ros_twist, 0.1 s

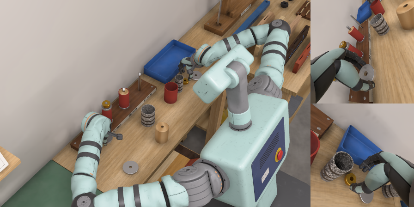R 501 -374 49, 1 0 -100, 93 -38 1, 42, tips 13 12 104, 18 66 105, 4 67 105. L 534 122 92, 0 -1 -100, -52 86 0, 40, tips 12 -10 104, 18 -63 105, 3 -63 105. Base. Camera -167 884 1350, 38 -58 -72, -82 -57 3

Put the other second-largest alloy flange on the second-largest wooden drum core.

right_twist: {linear: {x: 0.001, y: 0.000, z: -0.009}, angular: {x: 0.00, y: 0.00, z: 0.00}}
right_gripper: {position: 0.042}
right_thumb: {thumb_x: 0.000, thumb_y: 0.000, thumb_z: 0.000}
right_index: {index_x: 0.000, index_y: 0.000, index_z: 0.000}
right_middle: {middle_x: 0.000, middle_y: 0.000, middle_z: 0.000}
left_twist: {linear: {x: 0.074, y: -0.185, z: 0.116}, angular: {x: 0.00, y: 0.00, z: -0.23}}
left_gripper: {position: 0.025}
left_thumb: {thumb_x: 0.000, thumb_y: 0.000, thumb_z: 0.000}
left_index: {index_x: 0.000, index_y: 0.000, index_z: 0.000}
left_middle: {middle_x: 0.000, middle_y: 0.000, middle_z: 0.000}
cmd_vel: {linear: {x: 0.000, y: 0.000}, angular: {z: 0.00}}
